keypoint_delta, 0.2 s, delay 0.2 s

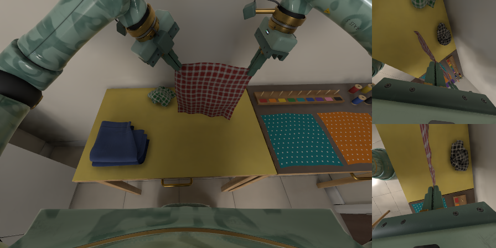R 201 274 365, -18 98 0, 0 0 100, 2. L -29 253 363, 46 86 22, 59 -48 65, 1. Base. Head 0 58. Camera 1306, 0 85 53, 100 0 0

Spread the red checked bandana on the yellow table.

R501513548500500506500499497 L498513549497503497503499503 B500500500
